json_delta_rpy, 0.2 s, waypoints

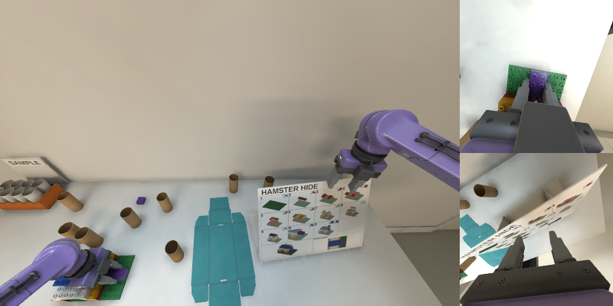R 421 -357 308, 0 0 -100, -26 -97 0, 51. L 268 394 33, 0 -21 -98, -100 -1 0, 30. Base. Camera 133 -3 716, 74 -2 -68, -3 -100 0

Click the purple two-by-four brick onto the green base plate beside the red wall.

{"right": {"position": {"x": -0.1, "y": -0.1, "z": -0.2}, "rotation": {"roll": -0.1, "pitch": 0.0, "yaw": -0.1}}, "left": {"position": {"x": 0.1, "y": 0.0, "z": -5.1}, "grip": 0.21}}
